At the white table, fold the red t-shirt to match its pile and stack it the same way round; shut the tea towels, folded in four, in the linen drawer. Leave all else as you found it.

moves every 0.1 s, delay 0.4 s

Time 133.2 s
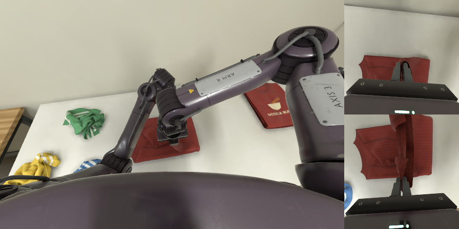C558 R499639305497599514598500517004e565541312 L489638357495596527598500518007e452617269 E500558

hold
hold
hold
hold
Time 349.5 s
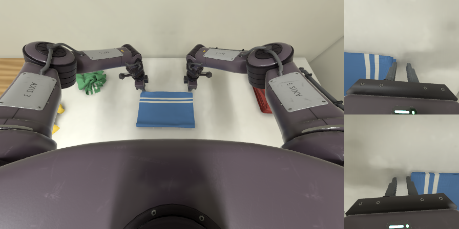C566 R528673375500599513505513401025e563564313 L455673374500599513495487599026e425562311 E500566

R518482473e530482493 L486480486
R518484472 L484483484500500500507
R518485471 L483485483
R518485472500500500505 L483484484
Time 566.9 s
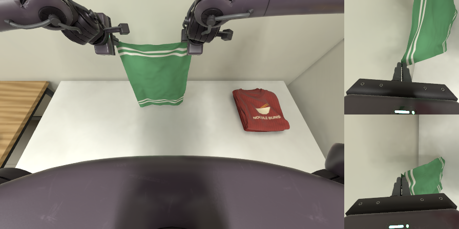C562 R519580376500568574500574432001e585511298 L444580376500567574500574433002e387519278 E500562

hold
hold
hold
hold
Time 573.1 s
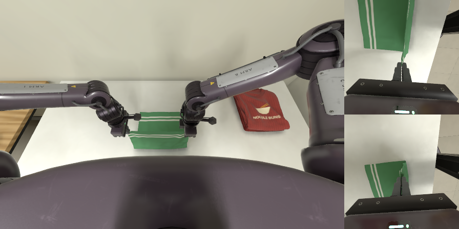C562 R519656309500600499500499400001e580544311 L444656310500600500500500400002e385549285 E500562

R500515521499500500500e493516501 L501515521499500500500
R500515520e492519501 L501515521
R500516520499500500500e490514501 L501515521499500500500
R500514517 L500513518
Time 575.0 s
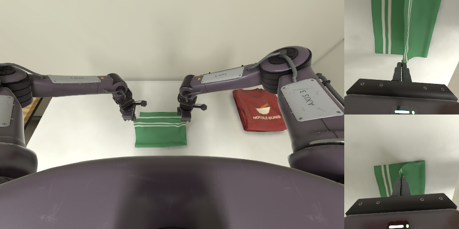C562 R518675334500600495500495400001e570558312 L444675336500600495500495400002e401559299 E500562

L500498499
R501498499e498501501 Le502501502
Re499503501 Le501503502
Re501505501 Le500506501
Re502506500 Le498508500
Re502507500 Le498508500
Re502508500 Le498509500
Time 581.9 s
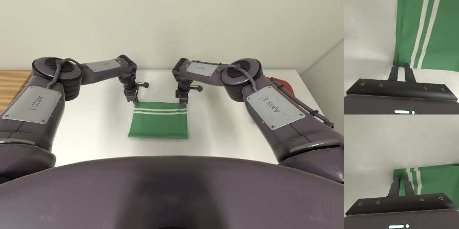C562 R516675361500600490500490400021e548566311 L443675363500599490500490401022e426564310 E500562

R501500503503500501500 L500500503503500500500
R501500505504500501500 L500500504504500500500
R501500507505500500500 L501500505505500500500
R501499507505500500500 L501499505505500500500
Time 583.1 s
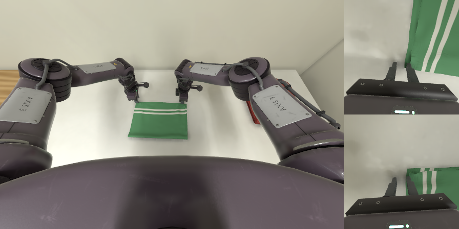C562 R516676370500600509500509400026e553565312 L443676372500600509500509400026e420563308 E500562

hold
R501494499 L501493499500499501500
R501488499499498500500 L501487498499498500500
R502484498498495500500 L504483495498496500500
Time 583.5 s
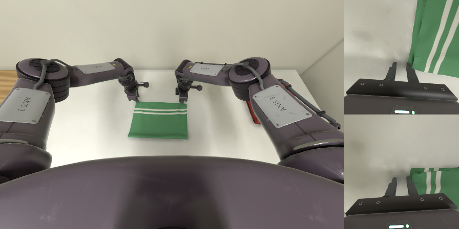C562 R516676372500599512500512401026e553565312 L443676373500599512500512401026e419563308 E500562

R502484497498492499503 L508482490498493500503
R502485497499489499500 L514482483498488499500
R503487496499486499504 L519483477498484499504
R503488496499484499500 L521484473498483499500
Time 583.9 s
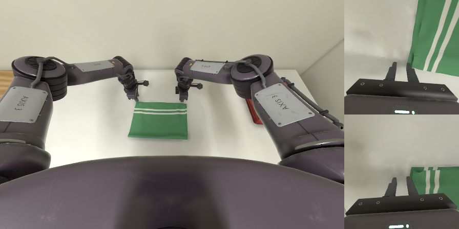C562 R516673372500599511503511401026e554564312 L444673373500599511502511401026e418561308 E500562

R503490495499484499506e500495502 L522485472498484499500
R503491495499484498500e500497500 L522486473497484499500
R503491495499484498500 L523487473497483499504
R502492495499484499500 L525489473498483499500
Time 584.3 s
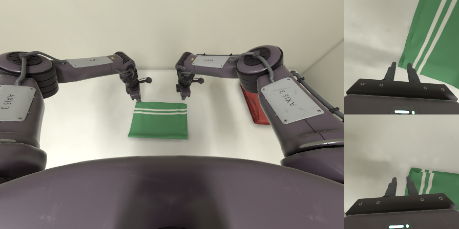C562 R517667371500600509521509403030e556558313 L450665365499600508521508403030e415558307 E500562

R502494495499484499503 L525493472498483499500
R502496495499484499500 L526497472499484500500
R501498495499484499500e499502499 L528499472499484500500
R501499495500484499500e501504499 L530500473499484499500
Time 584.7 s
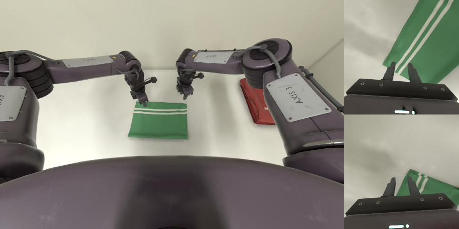C562 R518663370500600507545507411032e558555313 L460659354499600504545504411034e412557306 E500562

R502499494500484499500e501502500 L529500474499484500503
R502499494500484499500 L529500474499484500500
R502500495500484499503 L528501473499484500504e517507505
R501499495500484499500e499502500 L528500473500484499500e518501506
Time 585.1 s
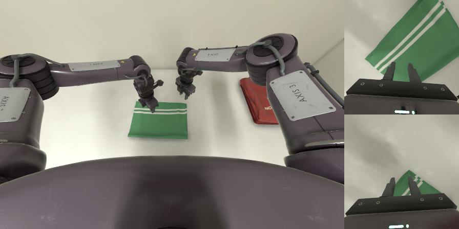C562 R518661368500600506565505425035e558552314 L472658342499600502566502425034e413559306 E500562

R501499495499484499504e501505500 L528500473500484500505e521499506
R501499494499484499500 L528500473499484500500e525496508
R502499495500484499500 L528501474499484500500e524500506
R501500495500484499500e500502500 L529502476500484500500e526505504
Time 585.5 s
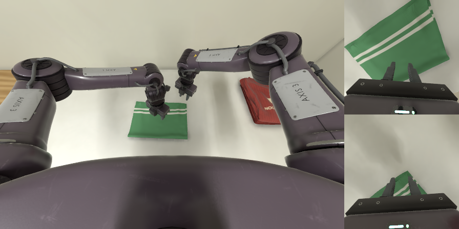C562 R518662367500600506582503443035e560551314 L484659331499600501582501443036e419563308 E500562

R501502494499484500503e500506500 L531504477500484499500e527508503
R501504493498484500500e497506500 L532507481499484499500e530509502
R501504494498485499500e496506499 L533509487500484500503
R501505495497487499500 L530510491500487500500
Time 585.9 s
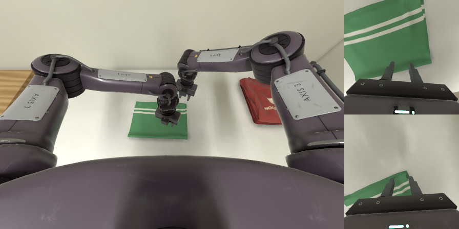C562 R519662365500600505594501465039e561551314 L497659320499600500594501465039e429562311 E500562

R501505495497489500500 L524508492500489500500
R500503496498492500500 L517506494500492500500
R500501497499494500500 L512504496500495500500
R499500497 L506502497500497500500
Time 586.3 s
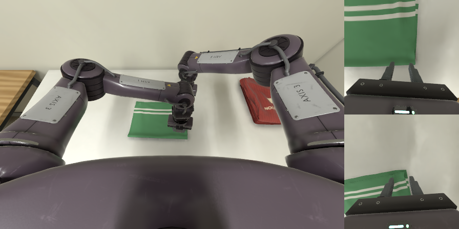C562 R519664363500600502599500488042e561552314 L511663313499600500599501488039e442566312 E500562

hold
hold
R500499499
hold
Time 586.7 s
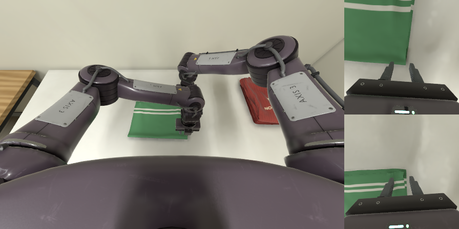C562 R519665362500600499600500500042e559553314 L518665311499600499600501499042e450570310 E500562

hold
hold
hold
R499499499 L499499500
R498499499 L498499500
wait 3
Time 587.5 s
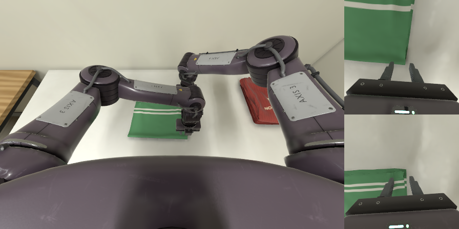C562 R519665362500600499600500500042e559553314 L518666311499600499600501500042e451570310 E500562

R500501498 L499502499
R500504498 L499504498500500500497
R500506497500500501500 L499506497
R500507496500501502500 L500508497501501501496
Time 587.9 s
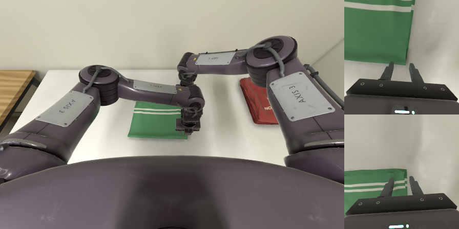C562 R519665362500600499600500500042e559553314 L518665311499600499600501500042e450570310 E500562

R500510495501501502500 L500510497501501502500
R500512494501501502500 L500512496500501502500
R500513494 L499514496
R500513496500500501500 L499513497
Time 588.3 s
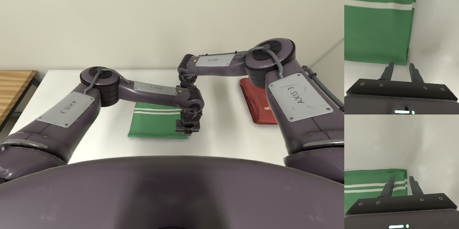C562 R519667361499600499600501500042e559555314 L518668310499600499600501500042e450571310 E500562

R499512497e495514498 L499511499
R499509499e496515497 L499509499
R500506499e496513498 L499507499
R501504499e497509498 L500504499
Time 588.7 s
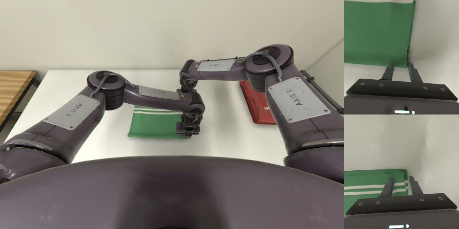C562 R519673359496600500600504498042e561558313 L518674309497600500600503498038e453574309 E500562

L500502499
hold
R500501499 L499501499500500500500
hold
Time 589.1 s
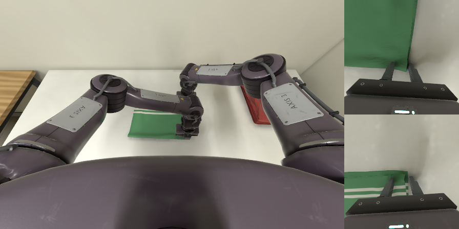C562 R519678359496600500600504499042e560563312 L518678309497600500600503498039e454576308 E500562

R500500498500500500496 L499501499500500500496
hold
hold
hold
hold
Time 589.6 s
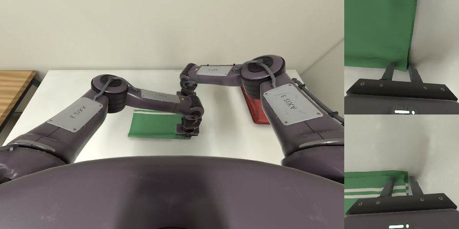C562 R519678360496600500600504499042e560564312 L518678310496600500600504498039e455576308 E500562

hold
hold
hold
hold
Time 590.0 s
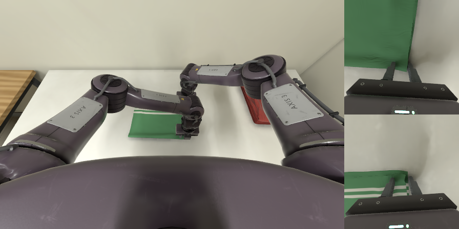C562 R519678360496600500600504499038e561564312 L518678310496600500600504498035e455576308 E500562

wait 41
R500501499500500499496 L500501498500500500496
L499501499
R499500499500500500491 L498501499500500500492
R498501499
R498501498500500500496 L497501499500500500490
L497502499500500499496
R499501498500500499496 L497502499499500500494
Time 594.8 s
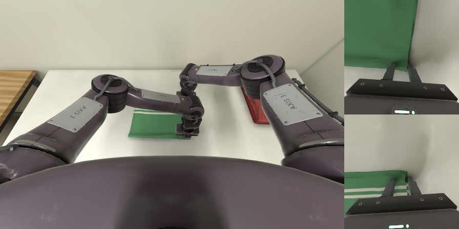C562 R519678360496600500600504499030e560564312 L518678310496600500600504498035e455576308 E500562

R498501498 L497502499
R498501499500500500495 L498502498500500500496
R497501499 L497502499
R498501498500500500495 L497502499500500499496
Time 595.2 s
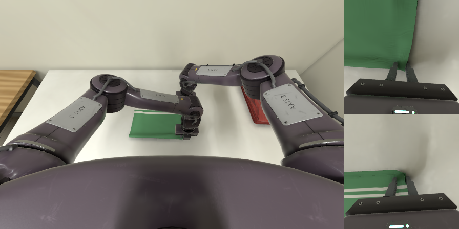C562 R518678360496600500600504499022e560564312 L517678310496600500600504498019e454576308 E500562

R498501498
R497501499500500500496 L497502498500500500495
L496502498
R497501498500500500497 L496502499499500500495
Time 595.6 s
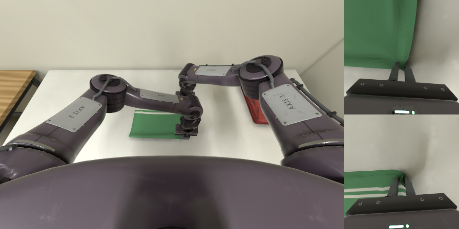C562 R517677360496600500600504499013e559564313 L516678310496600500600504498013e454576308 E500562

R497501498
R497502499 L497502499500500500495
R497502499
R497502498 L496502499
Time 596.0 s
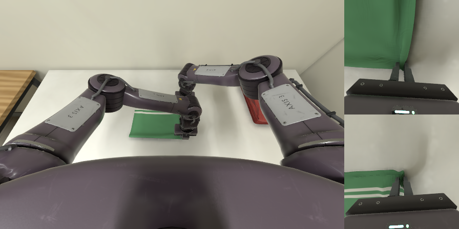C562 R517677360496600500600504499005e559564313 L516678310496600500600504498005e452576308 E500562

R497502498
R497502498 L496502498
hold
hold
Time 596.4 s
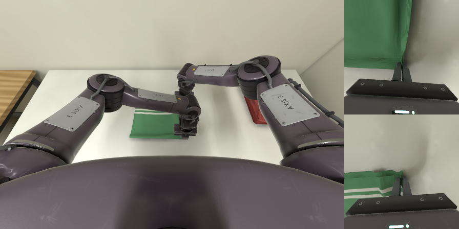C562 R516677360496600500600504499005e558564313 L515678310496600500600504498003e452576309 E500562

hold
R498499499500500499500 L497500499
R497496499 L497496499
R497491499500500498495 L497491499500500499500
R497487499 L496487499500500498500
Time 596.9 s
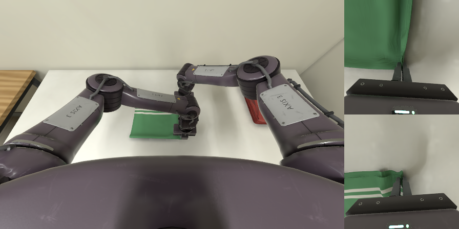C562 R515677360496600500600504499005e558565313 L515678310496600500600504498003e451576309 E500562

R495483498500500498500 L495484498500500498500
R493481498500500498500 L493482498500500498500
R492481498 L493481499
R493482499500500499500 L493482499
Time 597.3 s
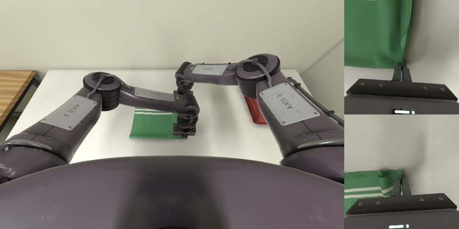C562 R515675359498600500600502499004e557563312 L514675309497600500600503498003e450575309 E500562

R494484499 L493485499e493487504
R494486499 L494487500e495486504
R496490498 L495490499e497488503
R497493498 L496493498e499491502
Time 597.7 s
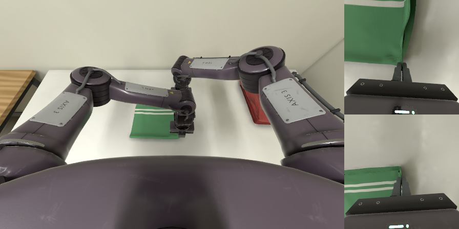C562 R512667359500600500600500499002e556559313 L511667309500600500600500498003e444571310 E500562

R498496499 Le500495501
hold
hold
hold
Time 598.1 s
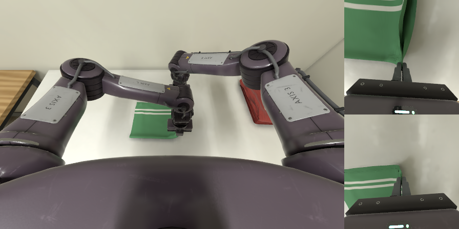C562 R510662359500600500600500499002e556556314 L509662309500600500600500498003e441566312 E500562

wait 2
R499495498 L498495499
R497489499 L496489500
R494483499 L494484500
R492479499 L492480499e492481503
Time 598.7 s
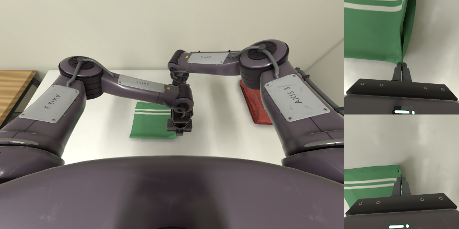C562 R509662359500600500600500499002e555555314 L508662309499600500600501498003e441564312 E500562

R491474500 L489474499e492470504
R491469500500501500500 L488469501e491466503
R492466501500502500500e495484500 L488467502499502500500e490466501
R495466501500504500500e494482499 L489467502499504500500e490464498
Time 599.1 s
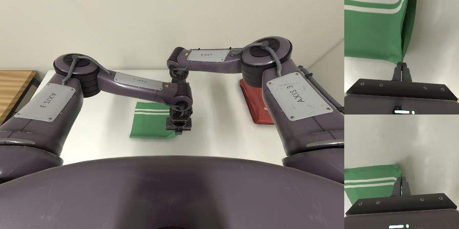C562 R508658359500600500600500499002e555553314 L507658310500600500600500498003e439562312 E500562

R496466503500505500500 L489467503500505500500e491464496
R498468503500505500500 L489469503500505500500e488472495
R501466504500506500500 L490467505500506500500e489468493
R503466504500507500500e495478497 L490467506500507500500e491467491
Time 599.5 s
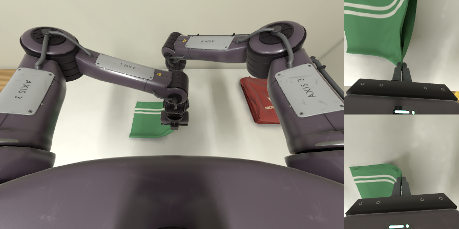C562 R504644360500600500600500497002e555545314 L502644310500600500600500497003e435547313 E500562

R505467504500508500500e494477496 L491468508500508500500
R507467505500510500500e496477495 L491468509499509500500
R509469506500512500500e496480495 L491469511500511501500e491479491
R511470506500512500500e496482495 L492470513500512500500e495471487
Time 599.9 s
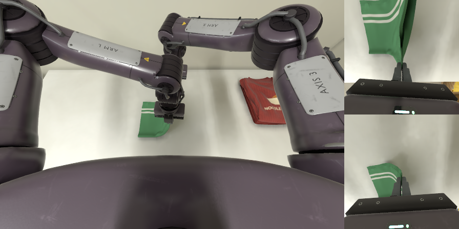C562 R503630362500600500599500489002e555538313 L497631312500600500599500489003e430533311 E500562

R514470506500513500500e497483495 L492470514500513500500e496473487
R516471506500513500500e498483494 L493471515500513500500e496481489
R515475505500513500500e498487495 L494474515500513500500
R514480504500513499500 L494478515500513500500
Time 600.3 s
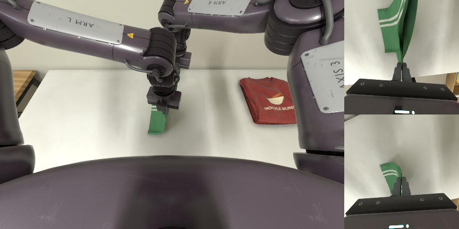C562 R506616365500600500597500474002e555527311 L493617317500600500597500475003e425522307 E500562

R514483504500513499500 L495482515500513500500
R514485504500513500500e500493497 L496484516500513501500
R514487503500513500500e500492496 L497486516500513501500
R515488502500512500500e500494497 L498487516501513500500
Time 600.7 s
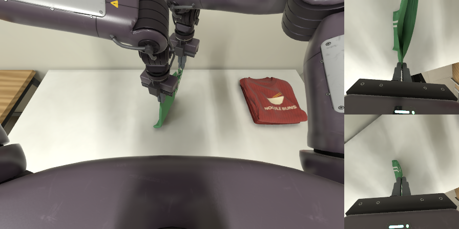C562 R512604369500600500590500456002e556519308 L490604324500600500590500456003e423512301 E500562

R515489501500512500500e500495497 L498489517501513500500
R514489502500513500500e500497498 L498490518500513500500
R514491502500513500500 L499491517500513500500
R514493502500513500500 L499492517500513500500
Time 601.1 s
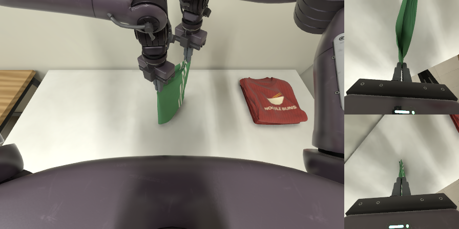C562 R518597371500600500579500439002e557515307 L488597331499600499580500439003e424508299 E500562

R512495501500511500500 L499494515500511500500
R510496499500509500500 L500496513501509500500
R507497498500507499500e497499499 L500497509501507500500
R505498499500505499500e495498498 L499498505500505500500
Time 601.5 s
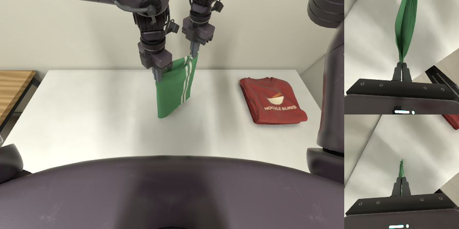C562 R524593373500600500566500425002e559513305 L487593340500600500566500425003e427505298 E500562

Re494501500 L499499502
hold
R500499498
hold
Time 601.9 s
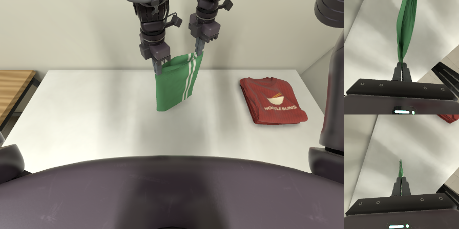C562 R528591373500600500555500416002e561512305 L487591346499600500555500416003e430504298 E500562

hold
hold
R500500497
L500499497
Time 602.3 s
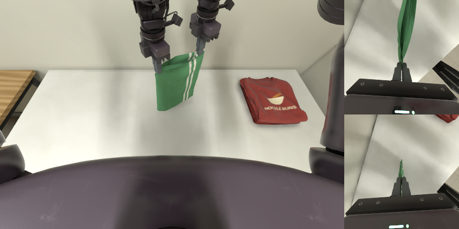C562 R529591374501600499553499415002e560512304 L487591347500600500553500415003e431504298 E500562

hold
hold
L500500499
L500500499500501500500
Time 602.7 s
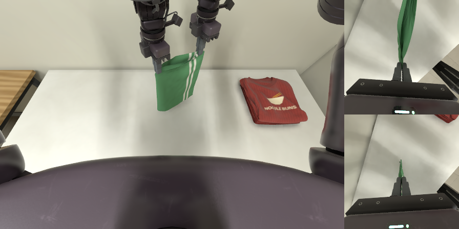C562 R529591373501600499553499415002e560512304 L487591347500600500553500415003e431504298 E500562

hold
hold
hold
hold
